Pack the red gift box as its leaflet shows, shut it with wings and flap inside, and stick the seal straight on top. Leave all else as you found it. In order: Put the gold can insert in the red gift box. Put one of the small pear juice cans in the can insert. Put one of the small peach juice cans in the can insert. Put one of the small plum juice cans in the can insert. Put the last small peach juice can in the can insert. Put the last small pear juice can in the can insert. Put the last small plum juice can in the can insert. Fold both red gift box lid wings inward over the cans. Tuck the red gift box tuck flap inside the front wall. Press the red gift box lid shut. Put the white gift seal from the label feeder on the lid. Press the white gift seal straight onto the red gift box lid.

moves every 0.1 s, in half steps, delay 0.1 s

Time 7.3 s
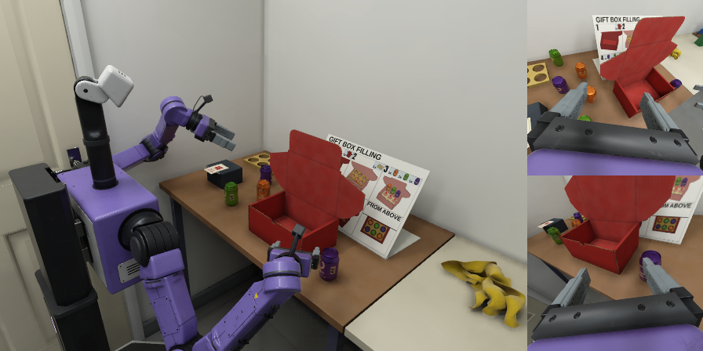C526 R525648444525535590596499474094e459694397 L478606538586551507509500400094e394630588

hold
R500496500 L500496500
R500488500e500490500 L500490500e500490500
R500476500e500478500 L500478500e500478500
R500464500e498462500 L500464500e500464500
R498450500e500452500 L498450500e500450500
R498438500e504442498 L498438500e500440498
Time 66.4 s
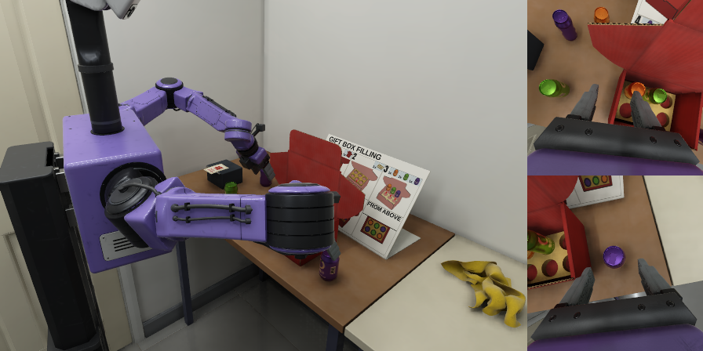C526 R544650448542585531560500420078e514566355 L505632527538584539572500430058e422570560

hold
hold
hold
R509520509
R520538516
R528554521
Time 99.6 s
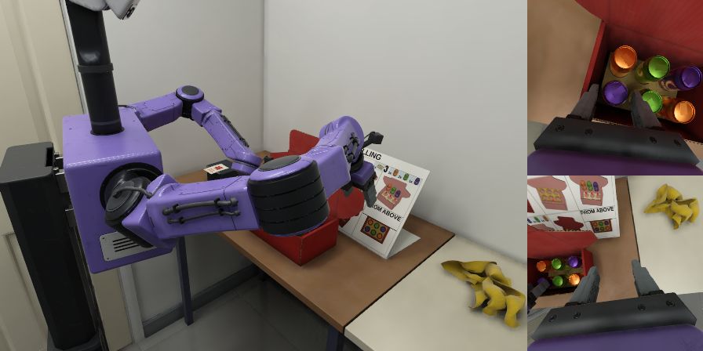C526 R565611449537586536569501427058e510557354 L508649508534588532569500428058e437571552

R534508536506470497500 L482436554500544500500
R534508536508470497496 L485450563500548498500
R534508536508470497500 L487460567500550498500
R534510536508472497491 L487462567500552498495
R534510536508472497500 L487462565500552500500
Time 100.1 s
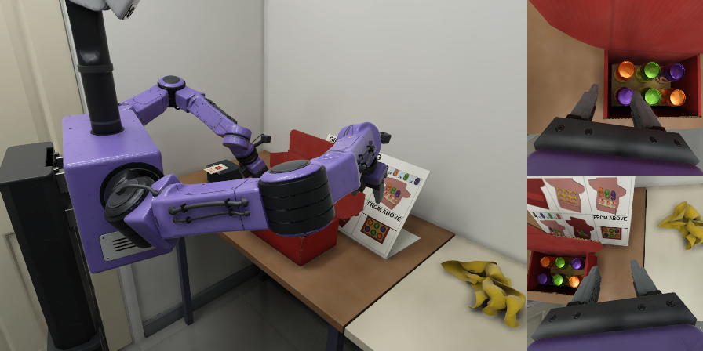C526 R572612456530583547582503443045e514560359 L505637519543588521545499411058e418568562

R534510536508470497491 L487460565500552500492
R532510538508470497500 L485460565500552500500
R532510536508470497491 L485458567500552498496
R532510538508470497500 L483458567498552498500
R532510538508470497491 L483456567498552498496
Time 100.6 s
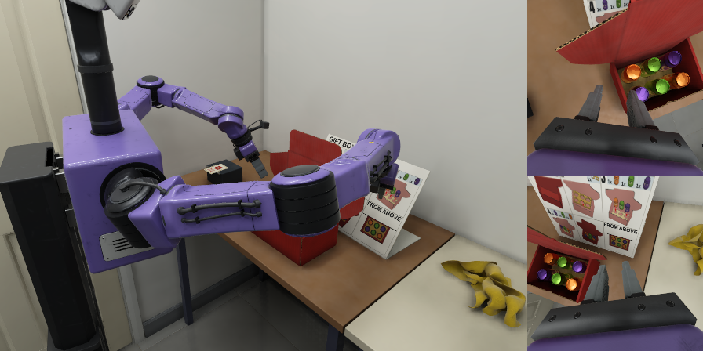C526 R578615463521580556592504460027e517566366 L502630532548588505511500401045e400570566

R530510539508470497500 L485458567500552498500
R526512539508472497492 L487462565500552498497
R522514539508472497500 L489466561500552498500
R518514538508474497496 L494470556500552498497
R512516539506474497500 L499472548500548498500
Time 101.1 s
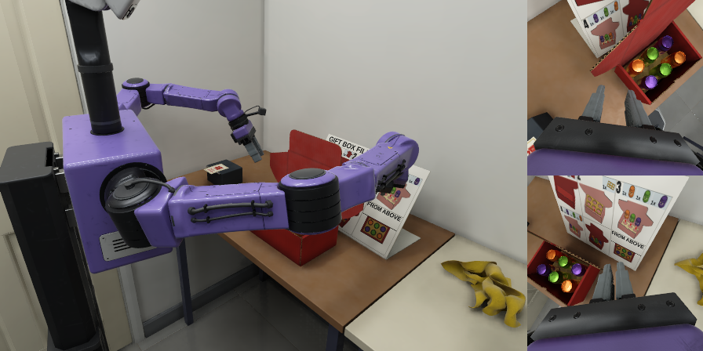C526 R583617470511577562597504478010e520570374 L500623543548587490480499402038e392572566

R506518541506474497495 L506476541500546498500
R497522544506472497500 L511482533500542500500
R491524545508472497500 L515486526500540500500
R485526547508472497500 L520490520500540500500
R481528546508472497500 L522492516500540498500
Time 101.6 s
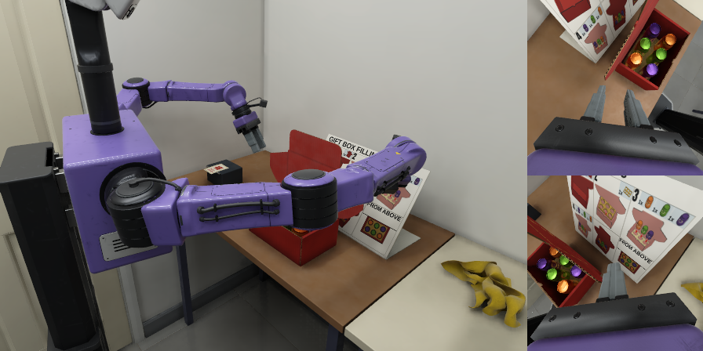C526 R584621479500574567600502498000e522577387 L501618552542587474449499414035e395571566

R479528542506474497500 L529494515500542498500
R478526538506476497500 L531496511500542498500
R481522530504482498500 L529498509500538498500
R486518521504486498500 L526500505500532500500
R491512511
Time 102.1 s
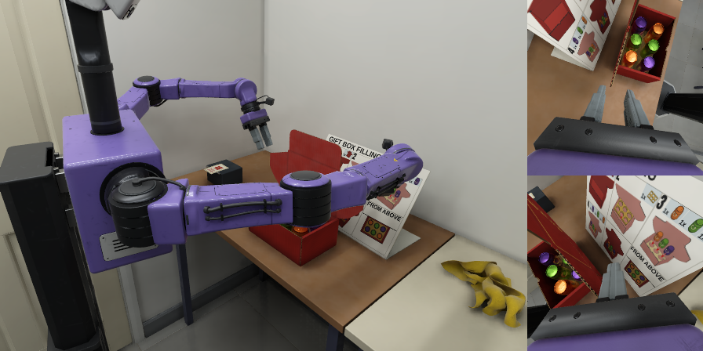C526 R581625486490571570599500513000e521581395 L506617554535587465429500429035e403569565

L508500499500512500500
hold
hold
hold
hold
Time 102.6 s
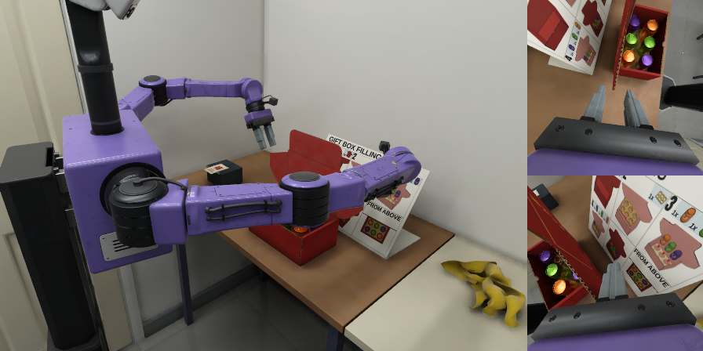C526 R579627488488570570599500517000e521582397 L508617554532587461423500436035e407569565

R498500498 L507516493500498500500
R494500497 L514534485
R492498495 L518548478
R493498493 L521552476
R493500493 L518550478
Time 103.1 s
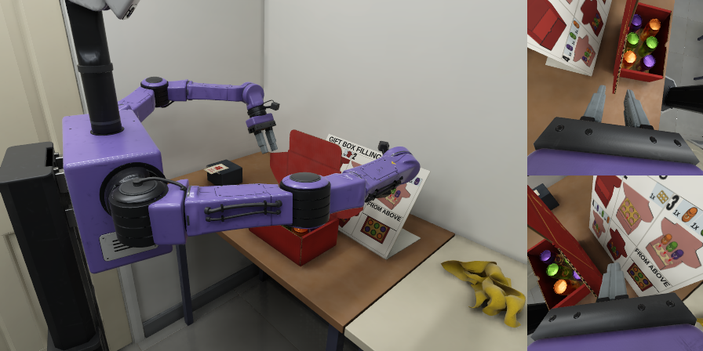C526 R579627487488570570599500517000e521582395 L510623552532587461423500436035e410571565

R493500493 L516542482
R492500495 L509530487
R492498495 L505516492500500498465
R494500495 L502508496
R494500495 L502504498
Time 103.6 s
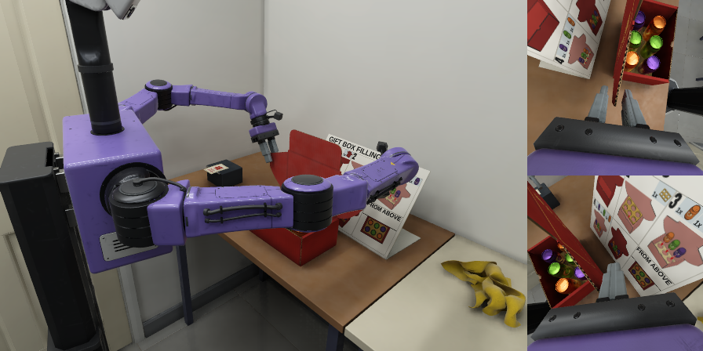C526 R577627486488570570599500517000e521582392 L512629549532587461423500436012e412572564

R496500498
hold
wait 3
R497500494 L496502496500490500500
R492500485 L491500491500480500500
R484500476 L486500484502468502500
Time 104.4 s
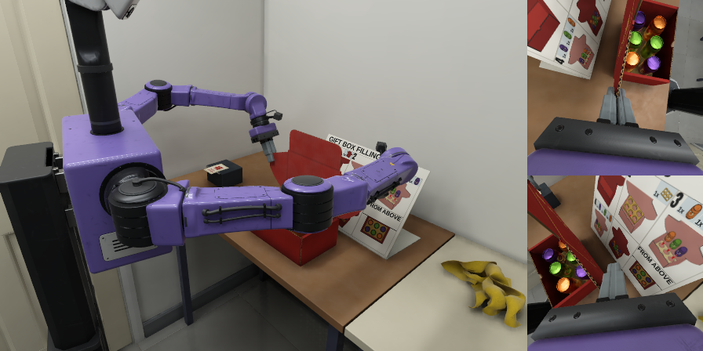C526 R577627486488570570599500517000e522581390 L512629549533586462425500434006e410573565

R479500472 L480500480500460502500
R473500471 L480500476500454500500
R471500471 L481500472500452500500
R467500472498498502500 L483498470500452500500
R466500476 L485498468498450500500
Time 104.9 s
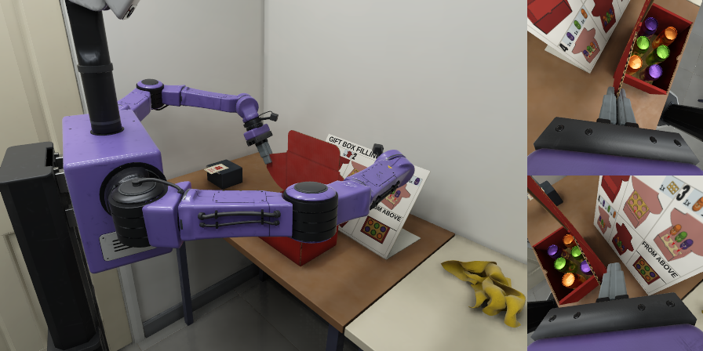C526 R572627481489570570599499517000e522580380 L509629546542587473446501416006e402572566

R466500478 L487498466498450500500e480502502
R468500482 L489498467498450500500
R469500485 L492498465500450500500
R471500489 L494496465500450500500
R473500491 L498496466500450500500
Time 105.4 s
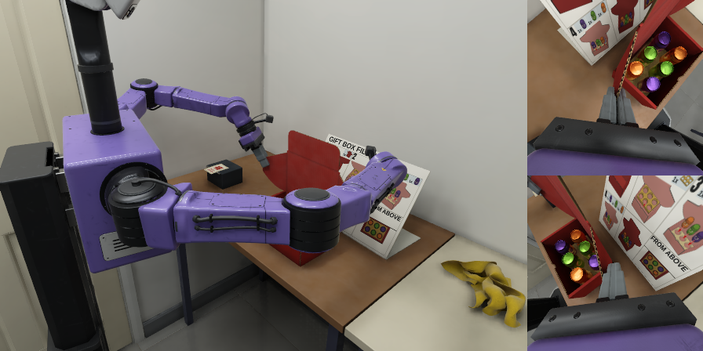C526 R566627477488571569598500517000e521579373 L506629540549587488477500403006e399571566

R473500493 L500496466500450500500
R470500495 L502496466500450500500
R470498497 L502496466502450498500
R468498499 L504496466502450498500
R470498501 L506496466502452498500
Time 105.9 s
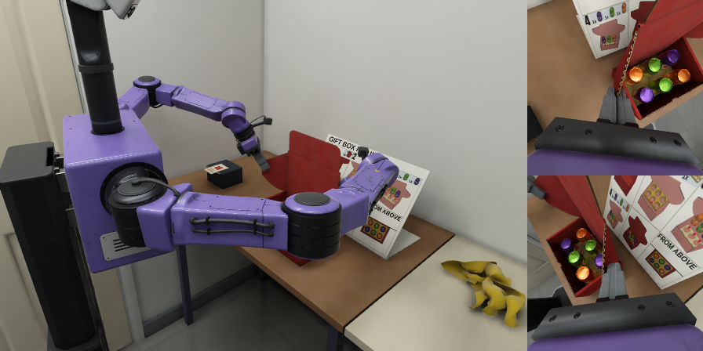C526 R561627476488571569599500517000e520579369 L506630533549587505510500401006e404568565

R470498503 L508496467500452500500
R469498505 L509494469500450500500
R469498507 L511494469500450500500
R471500509 L515494469502450498500
R473500511 L517494470502450498500
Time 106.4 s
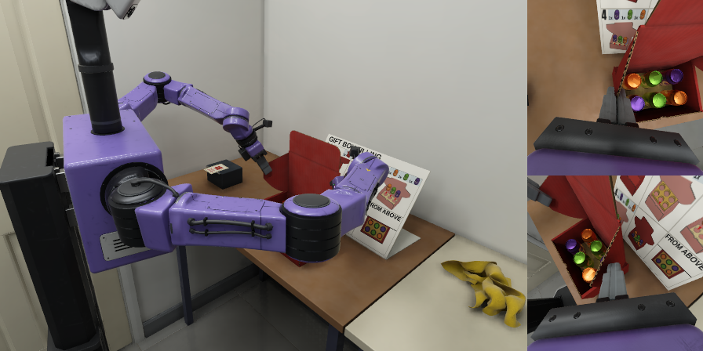C526 R556627477488571569599500517000e520578367 L507630527545587521542500409006e416564561

R472500513 L517496472502452498500
R476500514 L517496476500456500500
R479500512 L514498481502464498500
R479504504 L504504482505476492500
R479510494 L494512483512488485500
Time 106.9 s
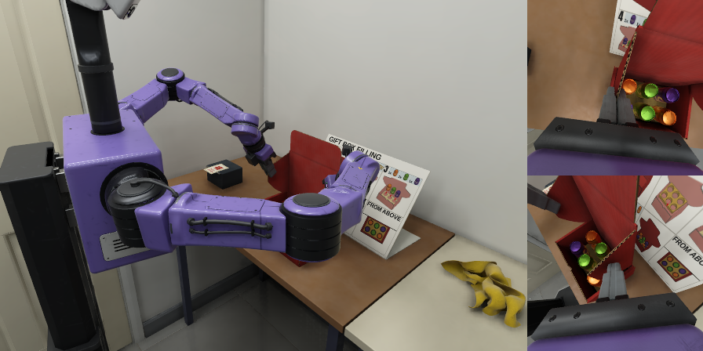C526 R552627479488571569599500517000e520578367 L510629523538587533565500424006e426561556

R475518485 L482522482521494476500
R472526479 L476530479527498471500
R470532477 L474536479530500467500
R472536477 L474540477530500465500
R474538479 L476542479530500463500
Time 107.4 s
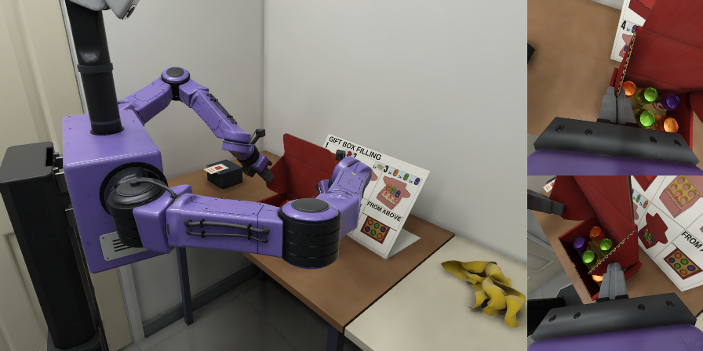C526 R546631476487571569598500518000e518579362 L507634519550573547570499428006e432560552

R476540479 L478546482532500463500
R478542482 L480546484532502463500
R480542484 L482548484532502463500
R483540486502500500500 L485544486528502467500
R487534491 L489536489523502472500
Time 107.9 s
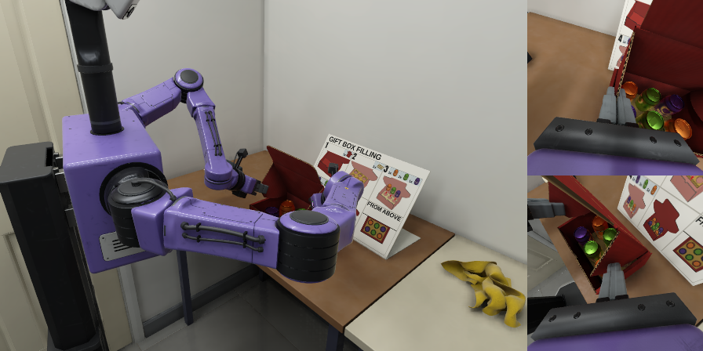C526 R542639472487571569598500518000e517582359 L504643516565546560569496428006e447562540

L493524493514500481500
R494512497
hold
L496502498502500500500
hold
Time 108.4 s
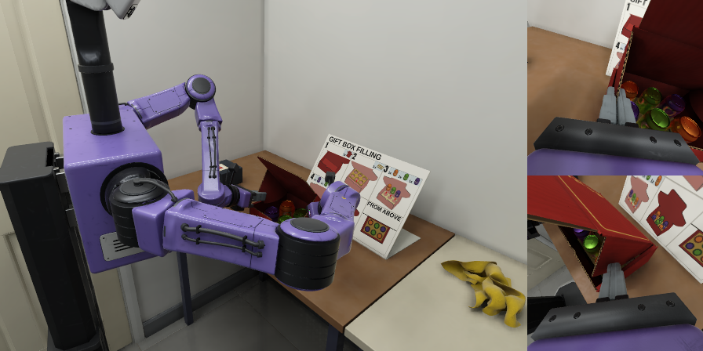C526 R541643471488571570598500518000e517583358 L503646515570534563568495427006e452564534

hold
R512490479500504500500
R524478462500504500510
R534450465500496500509
R535420488500484500523
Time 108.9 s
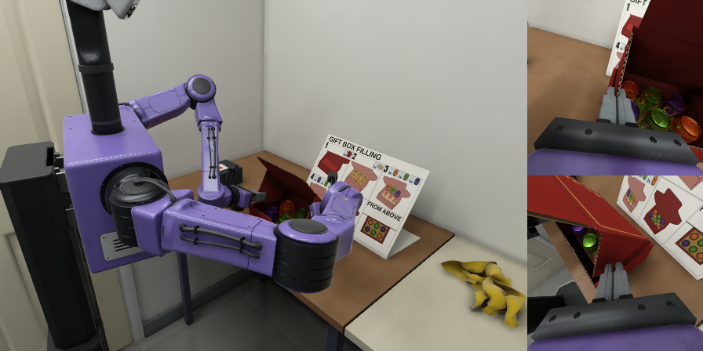C526 R543640468488571570599500516009e516582355 L503646515570534563568495427006e452564534

R534394520500470500500
R529378547500462500540
R511376568500458500523
R489382581500456500510
R460398592500456500500
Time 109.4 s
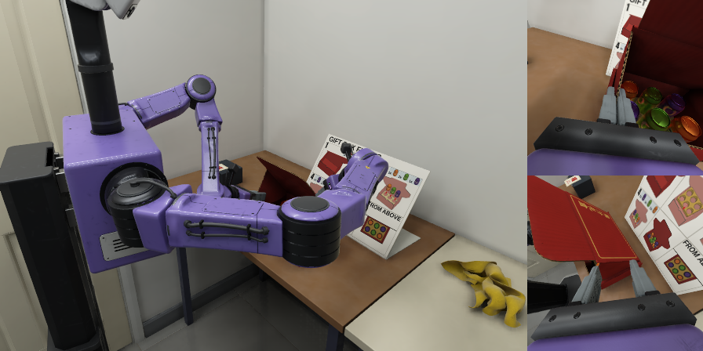C526 R548619476472571565592500539060e520576368 L503646515570534563568495427006e452564533

R439414598500458500500
R426436591500464500500
R424460572500472500500
R428492537500480500500
R433518503e499500486
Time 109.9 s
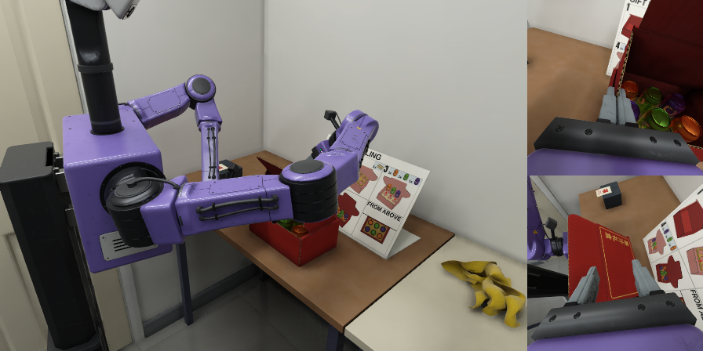C526 R535607492458571556580500559060e521571385 L503646515570534563568495427006e452564533

R444542480502494500500e500510460
R453554471
R465566474
R476574483
R492582495
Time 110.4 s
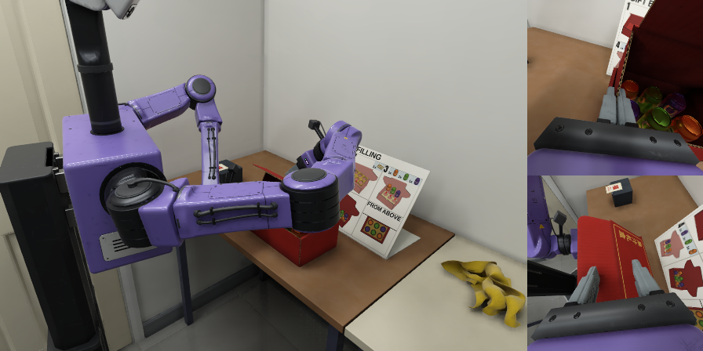C526 R527615488457570556579500561060e521572379 L502647515570534563568495427006e452564533

R507582507
R522574518
R532562523
R526544519
R517526512
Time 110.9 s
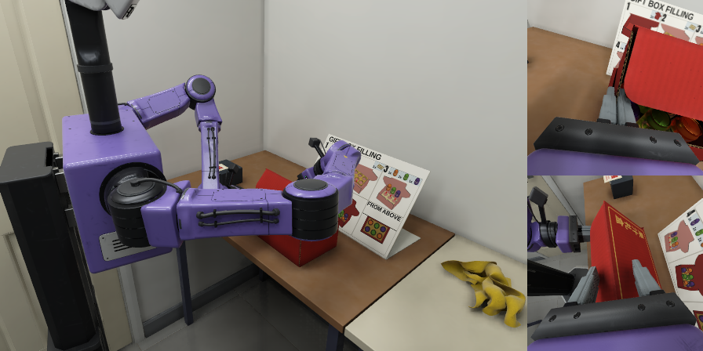C526 R529628490456570556579501562060e522579383 L503647515570535563568495427006e452564534

hold
hold
L500500500
hold
L500500500500500500518
hold
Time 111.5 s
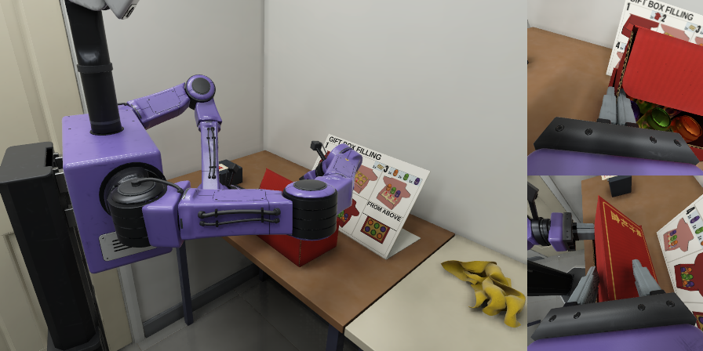C526 R530629491456570556579501562060e522580384 L503646515570534563568495427021e452564534

hold
hold
L498500498
L480492484
L457480465
L430472454502498498500
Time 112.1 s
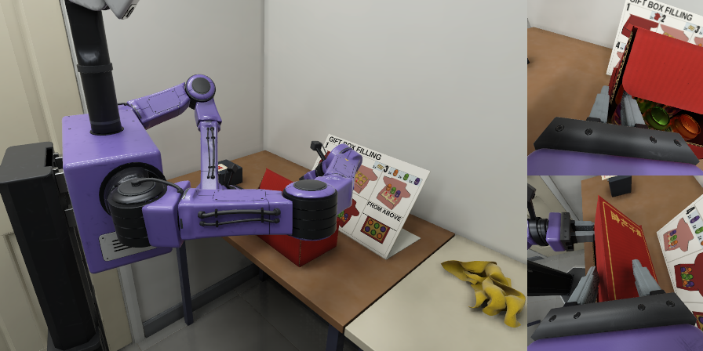C526 R530630491456570556579501562060e522580384 L500645513570535563568495427024e453562532

R504504500 L412472456
R498512496505500490500 L411488483503494494500
R493520491512500483500 L424506514503494492500
R485532486521500472500 L458524554500498498500
R482542484526500467500 L493532582497504508500
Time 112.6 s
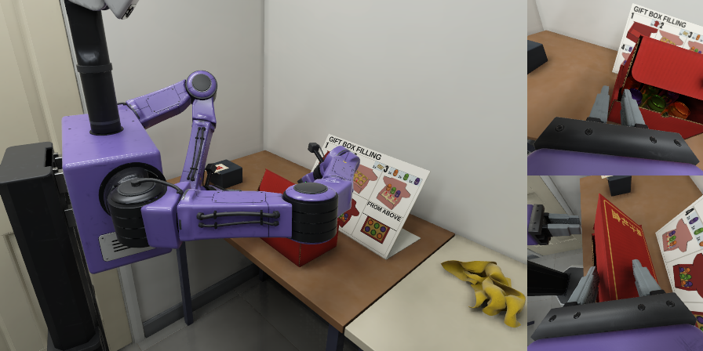C526 R529632490461570559578492562060e522581380 L485643510570531564569494428024e456559525

R480548482528500463500 L525530591492514521500
R480552482530500461500 L541524583487522531500
R480552484530502461500 L544512563484526533500
R480550484528500465500 L538504542484526533500
R478540482523500472500 L530496523485524529500
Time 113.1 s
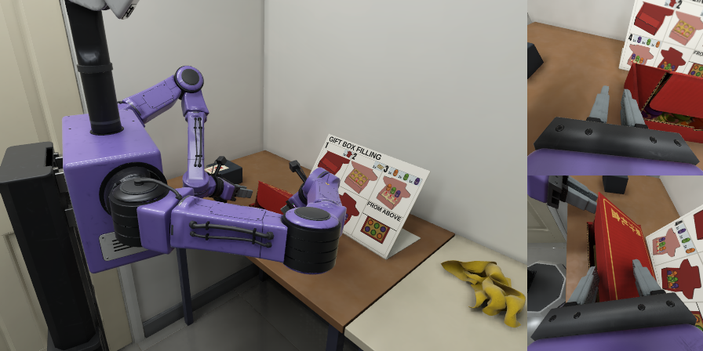C526 R525641487479565573573460556061e519586366 L491648525570548553561500421024e436558548

R472528477516500480505 L521492514485522527500
R465514472 L513492511488518523500
R459506468 L505490511488518523500
R461512470 L499488512488518523500
R467524474 L492484515487520525500
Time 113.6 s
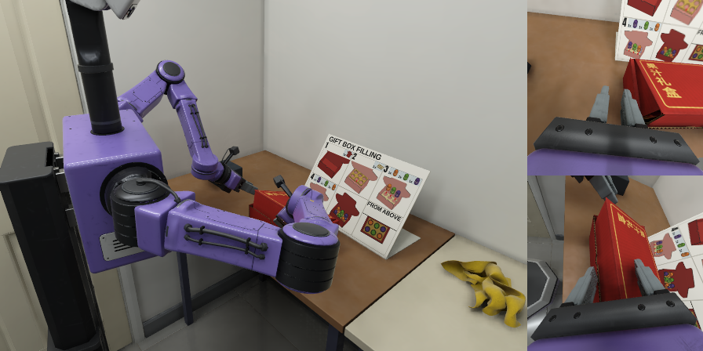C526 R519644482485561578568450553067e517587359 L494646528567563540549503413024e421555557

R474534481 L482478518487522529500
R483538486 L472474521484526533500e396468513
R489538491 L461468524482528536500
R494538495 L455466523480528536500
R496536498 L458466520483524530500
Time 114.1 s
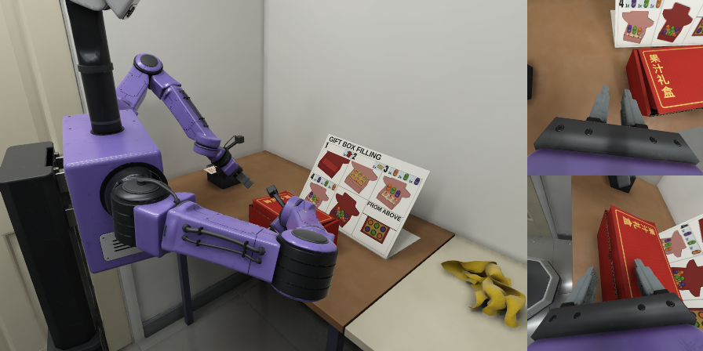C526 R515651479485561578568450553067e516589358 L489641533556580523533503406024e401550559

R496536498 L464472514486518523500
L477480508490512515500
R500516498
hold
hold
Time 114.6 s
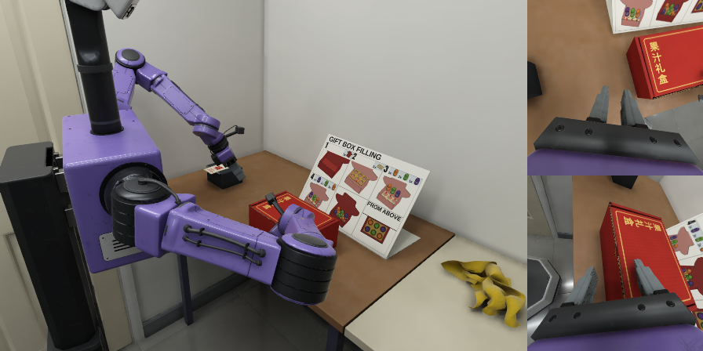C526 R515655479484561578568450553066e516591358 L484637534549586512525500403024e392547558

hold
hold
R500498500 L492506519510504501500
R500494500 L484512539518510502500
R500490502 L473520562530516503500
R500486502 L467526579538522504500
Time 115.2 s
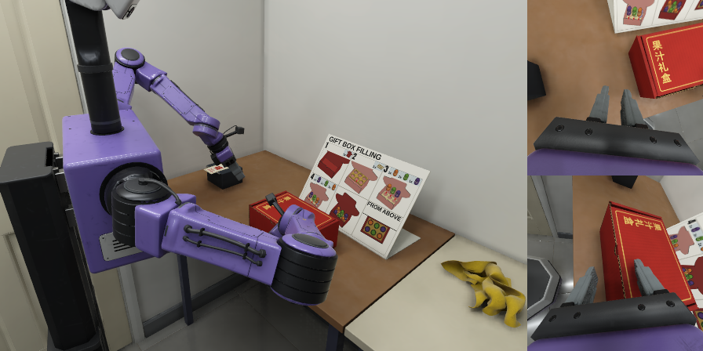C526 R515655479484561577569450553066e516591358 L483639538548586516522505403024e390546558

R500486502 L460530588542524504500
R500484500 L458532592544524505500
R500484500 L456534590546524503500
R500482500 L453534587546524505503
R500482500 L449532583546524505500
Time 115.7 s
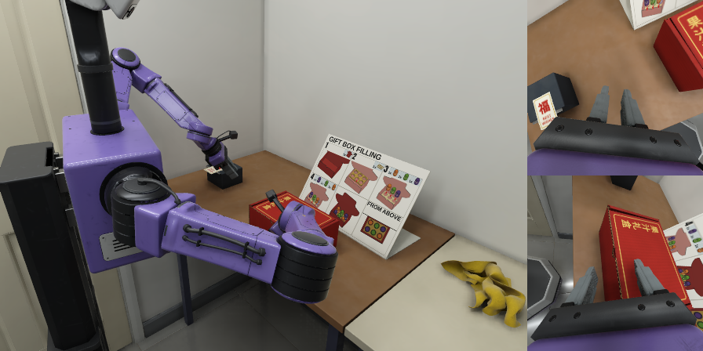C526 R515652479484561577569450553066e516589358 L475645554550581531506532406025e385547558

R500480500 L445530581546524505500e476506499
R498480500 L442528574546524505500e486498497
R498480500 L438526568546526505500e501488492
R500482500 L437522562546526505500e511480491
R500484500 L436518556546526505503e521478490
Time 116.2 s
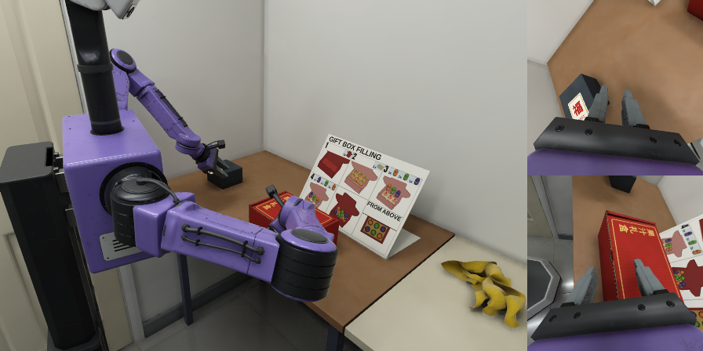C526 R515649479484561577569450553066e516588357 L465650570555570545490559420027e383546557

R500488500 L434512549546524505500e529478491
R500490500 L433506545546524505500e539480492
R500492500 L431502541546524503500e549484495
R500492500 L433502539544526503500e552492500
R500492500 L437506542544526505500e537510510
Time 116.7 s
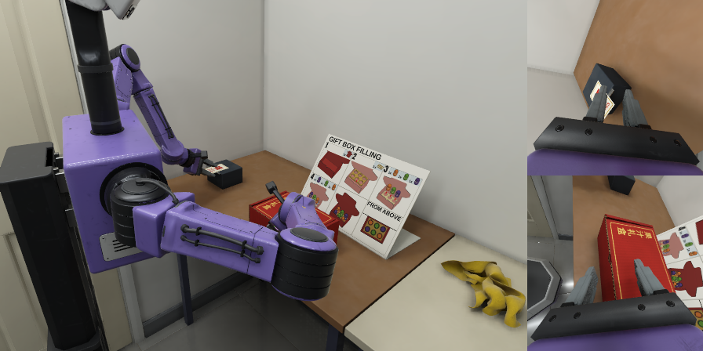C526 R515646479484561577569450553066e516587357 L451653579561556556477580445030e390543556

R500492500 L443510544542524504500e514526518
R500492500 L453512545536520504500
R500492500 L464514540528516503500
L477512528518510502500
hold
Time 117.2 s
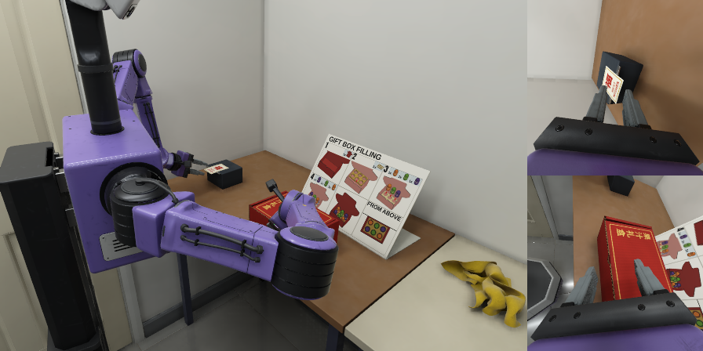C526 R515645479484561577569450553066e516586356 L442655588569544558468590470030e391548559

hold
hold
hold
hold
L511506509
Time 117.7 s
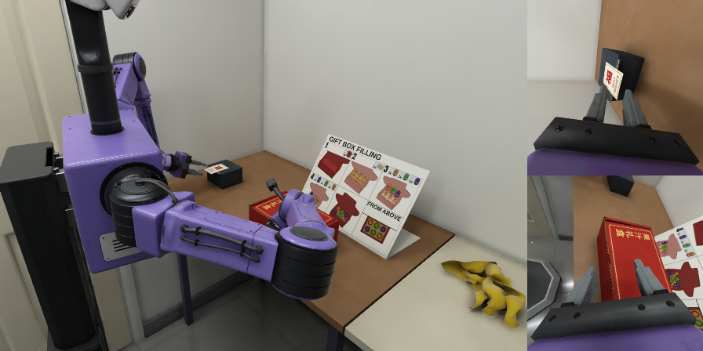C526 R515644479484561577569450553066e516586356 L441655589569542559468591473030e391549559

L524512519
L531518527500502500500
L533520528
L529518525
L526514523
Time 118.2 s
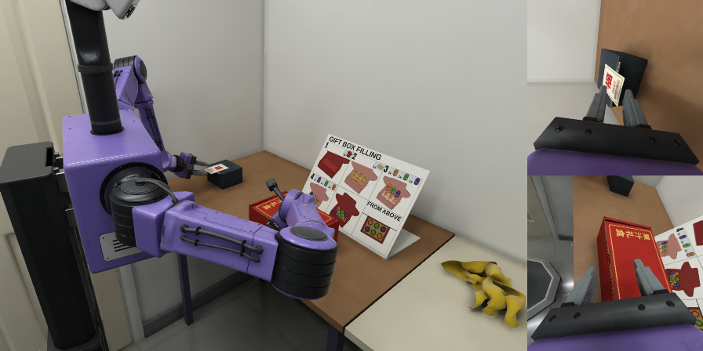C526 R515644479484561577569450553066e516586356 L446658593570542558468591473030e391553561

L519510514
L511506509500500500470
L506504505
hold
hold
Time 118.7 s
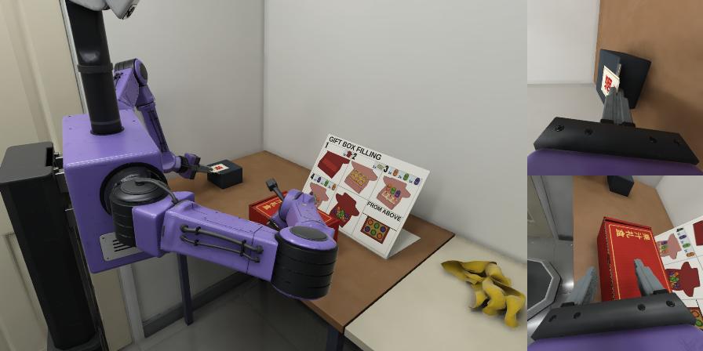C526 R515644479484561577569450553066e516586356 L448660595570542558468591473000e391555562

hold
hold
R515500488 L498486500
R531498473 L494468495
R553492455500502500500 L491448491
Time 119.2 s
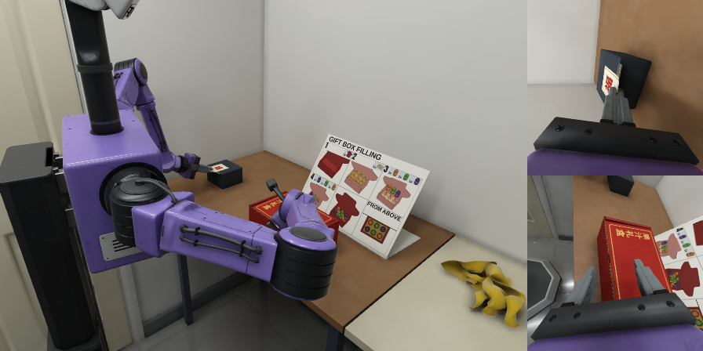C526 R517644477485561577569450553066e515586355 L449658595570542558468591473000e391553561

R568488447498504502500 L490438481
R578476446498506502500 L502432466500500498500
R585468457496510504500 L525436452502500496500
R588458481493514507500 L557456438
R588450505491520509500 L583474422504500496500
